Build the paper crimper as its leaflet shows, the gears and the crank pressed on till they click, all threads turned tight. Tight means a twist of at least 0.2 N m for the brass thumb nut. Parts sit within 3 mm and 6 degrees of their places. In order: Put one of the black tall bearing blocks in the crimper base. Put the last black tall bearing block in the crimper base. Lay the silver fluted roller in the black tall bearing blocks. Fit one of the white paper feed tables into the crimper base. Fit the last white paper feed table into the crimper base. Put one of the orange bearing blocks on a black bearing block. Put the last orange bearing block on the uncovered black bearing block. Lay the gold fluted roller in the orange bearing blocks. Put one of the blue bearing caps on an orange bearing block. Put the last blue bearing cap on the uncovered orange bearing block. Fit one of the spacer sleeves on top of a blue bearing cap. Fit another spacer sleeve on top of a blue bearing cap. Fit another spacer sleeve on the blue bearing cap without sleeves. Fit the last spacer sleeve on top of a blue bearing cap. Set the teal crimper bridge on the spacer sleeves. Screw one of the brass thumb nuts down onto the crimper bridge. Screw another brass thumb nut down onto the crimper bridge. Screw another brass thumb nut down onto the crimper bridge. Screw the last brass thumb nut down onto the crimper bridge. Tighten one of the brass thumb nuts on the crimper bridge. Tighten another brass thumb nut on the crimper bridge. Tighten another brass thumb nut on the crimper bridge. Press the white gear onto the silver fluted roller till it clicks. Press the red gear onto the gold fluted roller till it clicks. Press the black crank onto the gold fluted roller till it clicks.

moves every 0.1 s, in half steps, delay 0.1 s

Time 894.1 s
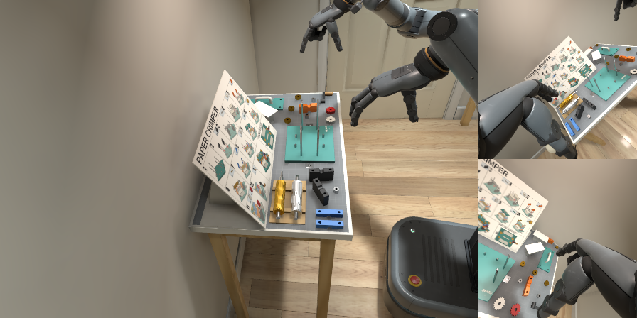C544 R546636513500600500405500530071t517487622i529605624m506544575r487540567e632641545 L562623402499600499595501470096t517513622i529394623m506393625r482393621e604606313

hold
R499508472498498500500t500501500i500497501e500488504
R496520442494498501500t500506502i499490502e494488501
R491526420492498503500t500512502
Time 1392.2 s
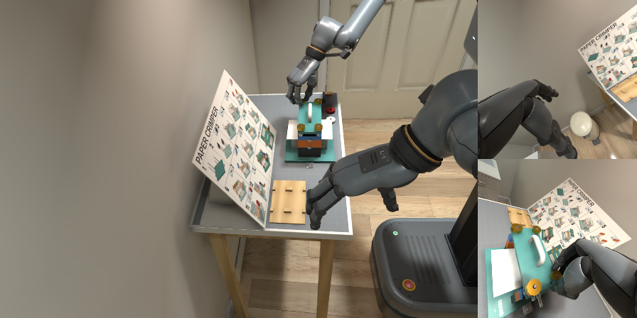C544 R528667486499600499413498452015t514531623i525562624m506564624r487540562e618596553 L528612333500600499600500491096t517513622i529394623m506393625r482393621e633583302

R496498502500532500500t508520493i499491497m500491496
R496498502500532500500t508518494i499492497m500492497r500501497
R496500504500534500500t508517495i499494498m500492497
R497498506502534500500t504515496r500501498e495516494
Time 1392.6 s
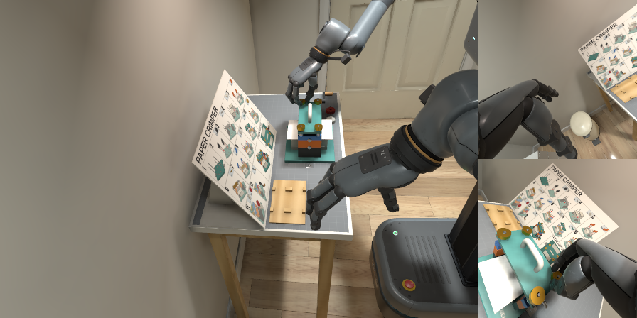C544 R528667486498600499404498473015t516531623i525560624m506565624r487541559e619601552 L528612333500600499600500491096t517513622i529394623m506393625r482393621e633583302

R497498508502532500500t504517494m500490496r500501499
R497500508502532500500t504518494r500501499
R497500510500534500500t503517494r500501499 L498498504
R499500512500534500500t501520494i499493498m500486495
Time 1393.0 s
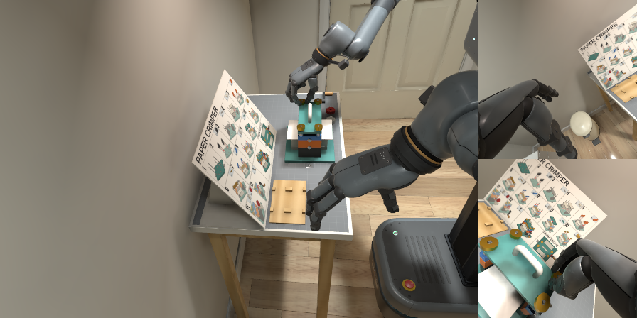C544 R528667485498600500400498499013t519533622i525558623m506566624r487542557e617607549 L528612333500600500600500491096t517513622i529394623m506393625r482393621e633583302

R500500514502534500500t501521492i499493497m500485494
R500500514502534500500
R500500514502534500500t502519493i500494498m500487495
R500500516502534500500t503516495i500497500m500488496
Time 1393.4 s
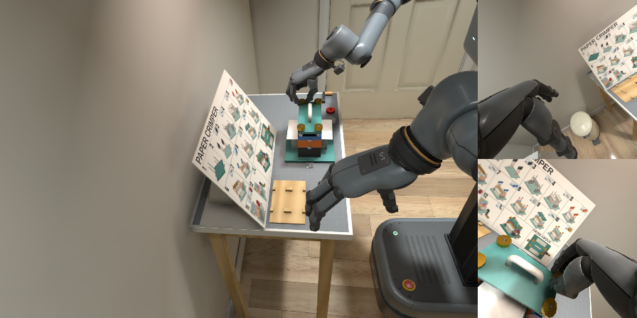C544 R528666485498600499403498522012t516533623i524556623m506566625r486543556e615612546 L528612333500600500600500491096t517513622i529394623m506393625r482393621e633583302

R500500516502534498500t503515495i500498500m500489496
R502502518504532498500t501511497i500499500m500490496e482510486
R504502516504520498500t499507498i500501500m500491497
R504504516t499504499i500502500m500493497
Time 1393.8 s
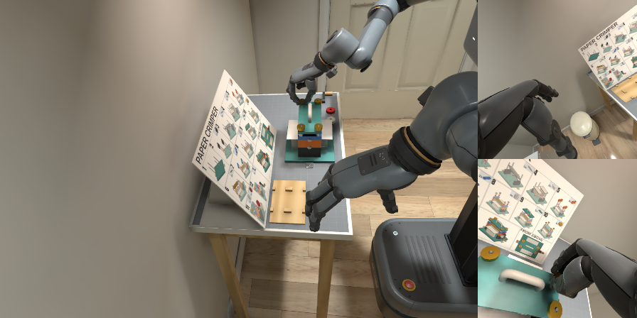C544 R527666485497600500410498543011t518534623i524557623m506566625r486543556e612615543 L528612333500600500600500491096t517513622i529394623m506393625r482393621e633583302

Rt498503499i500504501m500494498
Rt498502499m500495498r500500501
Rt498502500i500502501m500497499 L502498502
R503508510t499501500i500499500m500499500
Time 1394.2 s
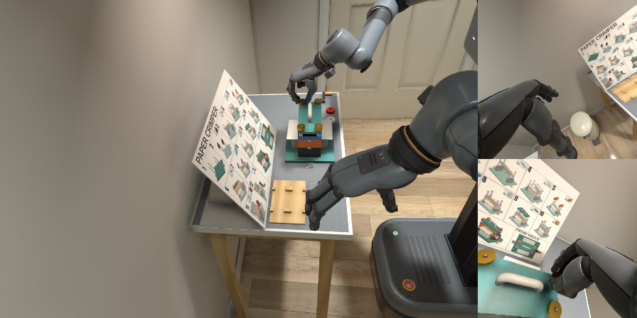C544 R527666486497600500410498544013t519532623i525559624m506565624r486543556e612615543 L528612333500600500600500491096t517513622i529394623m506393625r482393621e633583302

Rt500501500m500502501r500500499
Rt500500499i500500499m500503500r500500499
Rt500499500i500502500m500504500
Rt499498500i500503500m500504500
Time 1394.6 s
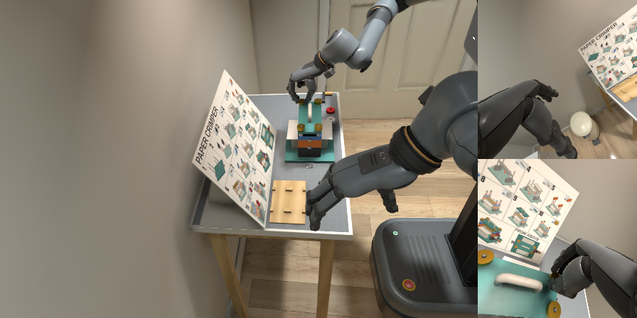C544 R527665486497600501411497545016t520530623i525559623m506567625r486543556e612615543 L528612333500600500600500491096t517513622i529394623m506393625r482393621e633583302

Rt498493500i501509501m500506500r500499502
Rt497491500i501512501r500499505
Rt497491500i501513501m500502500r500500506
Rt498496500i501507500r500499505
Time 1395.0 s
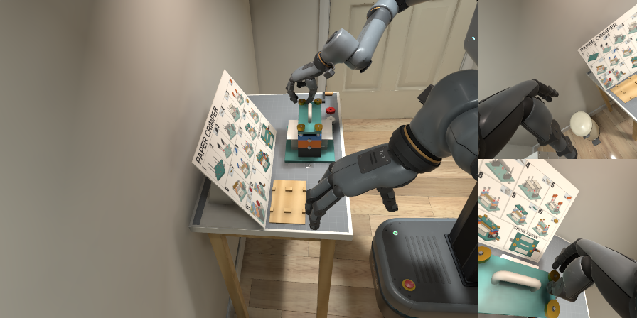C544 R528666487498600501411498545031t518523624i526569624m506573624r487542559e612615543 L528612334500600499600500491096t517513622i529394623m506393625r482393621e633583302

R502500498500490500500t499500500i500501500m500499500r500499505
R500498496500452500500i500498500r500499504
R500498498500412500500r500499503
R504498502500396500500
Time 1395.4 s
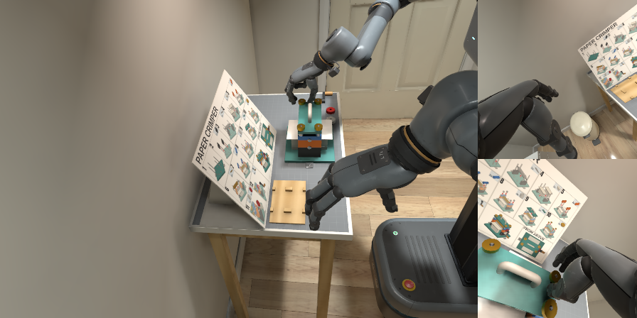C544 R527666486499600501403498523034t517521624i526572625m506572625r487541565e614613545 L528612333500600500600500491096t517513622i529394623m506393625r482393621e633583302

R504498502500396500500r500500501e520422534
R502500500498406500500
R498500500498418500500e483424510
R498500502498436500500
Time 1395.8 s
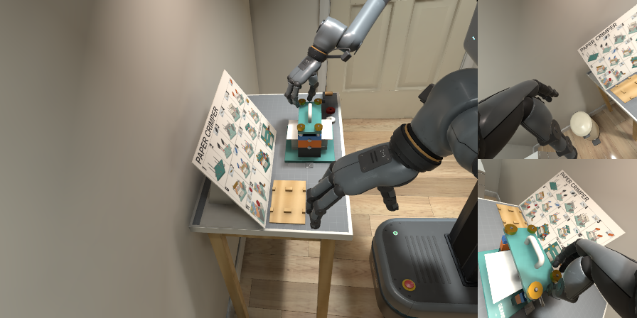C544 R528667486499600500412499452033t517522624i526572625m506572625r487540566e618598552 L528612334500600499600500491096t517513622i529394623m506393625r482393621e633583302

R498496502498464500500
hold
hold
hold
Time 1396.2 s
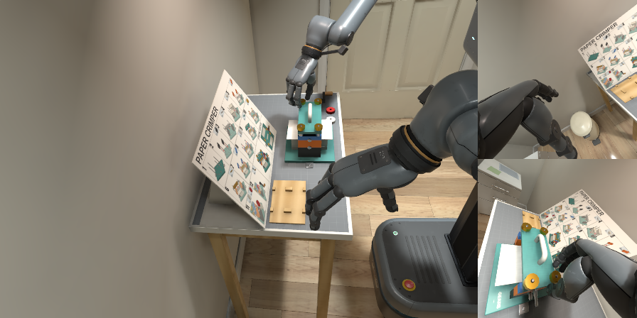C544 R528666487499600499425498434033t517522624i526572625m506572625r487541567e615590553 L528612333500600499600500491096t517513622i529394623m506393625r482393621e633583302

Rt500504500i500496500m500496500
Rt500505500i500495500m500495500
Ri500495500m500495500
Rt500504500i500495500m500495500
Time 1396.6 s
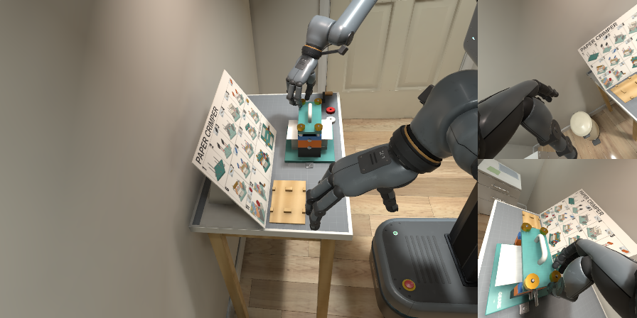C544 R528666486499600499425498434025t517526624i525568625m506567625r487541567e615590553 L528612333500600499600500491096t517513622i529394623m506393625r482393621e633583302

Rt500504500i500495500m500495500
R500500500500502500500t500504500
R500502500500514500500t501505499i500497499m500497499
R500500500500526500500t502516495i499493498m500493497r500500497
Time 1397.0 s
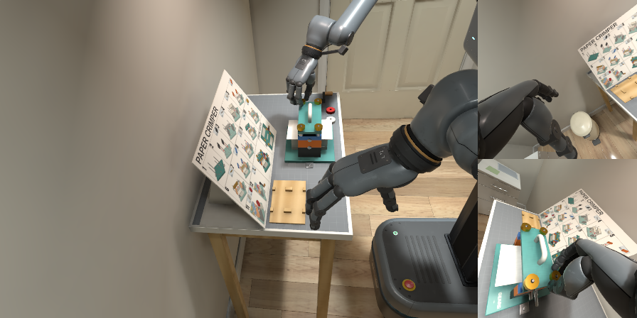C544 R528666486499600499422498437019t517528624i525563625m506564625r487541567e616591553 L528612333500600499600500491096t517513622i529394623m506393625r482393621e633583302

R500500500500530500500t503522492i499490496m500490495
R498500502500532502500i499491497r500500497
R498500502500532502500t503522493i499489497m500488496r500500497
R498498502500532500500t505524492i499489497m500487495r500500497
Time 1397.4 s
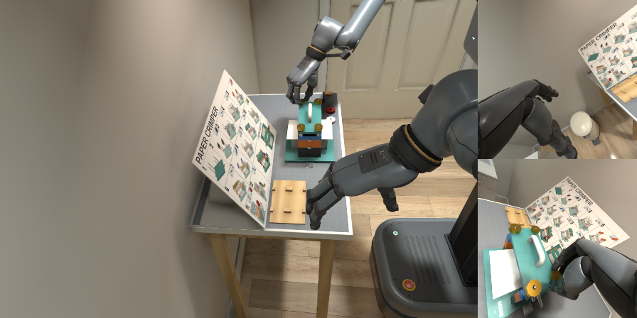C544 R528667486498600499411498454016t515531623i525562624m506564624r487541563e617594553 L528612333500600499600500491096t517513622i529394623m506393625r482393621e633583302

R496498502500532500500t506526490i499488496m500485494
R496500504500532500500t507524491i499490496m500487494r500500497
R497500506502534500500t505518494i500494498m500489496
R497500506502534500500t504514496i500497499m500491497r500501497
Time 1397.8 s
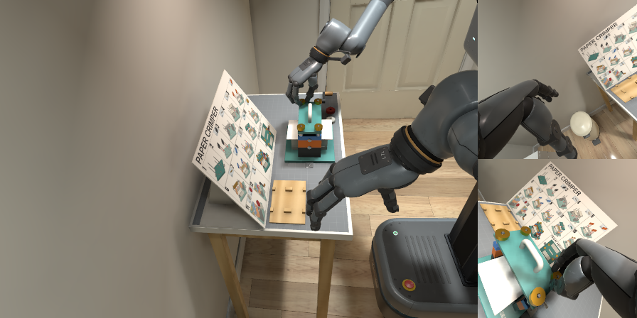C544 R528667486498600499402498478015t516531623i525559624m506565625r487541559e618601552 L528612333500600500600500491096t517513622i529394623m506393625r482393621e633583302

R497500508500532500500t504511497i500498500m500492497
R497500510500532500500t504510498i500499500m500492497r500501498 L498500504
R499500510502534500500t504509498i500499500m500493497r500501499
R499500506502534500500t503507498i500498499m500495498r500501499
